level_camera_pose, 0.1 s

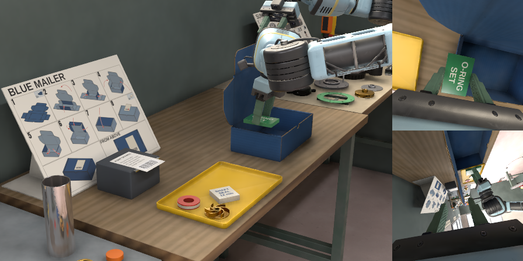R 224 352 1839, -43 56 -71, 85 -3 -53, 44. L 182 537 1578, -17 98 11, 52 0 85, 54. Base. Camera 1436, 0 34 94, 100 0 0
R556588710457556429585497447044 L546634645483598511552500585054 B500500500

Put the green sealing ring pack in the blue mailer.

R556588710457556429584497447044 L551638656483598512553499585050
